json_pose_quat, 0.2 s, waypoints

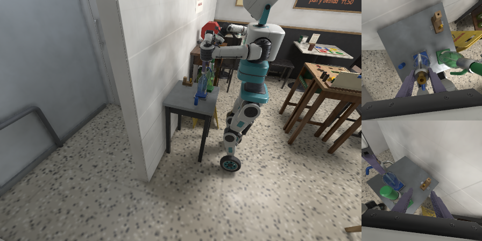R 425 -233 1026, 48 33 -81, 57 -82 0, 60. L 397 2 966, 0 0 -100, -23 -97 0, 43. Base. Camera 214 1318 1496, 21 -74 -64, -95 -30 4
{"right": {"position": [0.425, -0.233, 1.026], "rotation": [0.089, -0.909, -0.285, -0.292], "gripper": 0.060}, "left": {"position": [0.397, 0.002, 0.966], "rotation": [0.001, 0.994, -0.114, 0.000], "gripper": 0.043}, "base": [0.000, 0.000, 0.000]}

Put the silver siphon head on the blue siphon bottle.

{"right": {"position": [0.425, -0.233, 1.025], "rotation": [0.090, -0.907, -0.290, -0.292]}, "left": {"position": [0.397, 0.001, 0.962], "gripper": 0.033}, "base": [-0.001, 0.000, 0.000]}
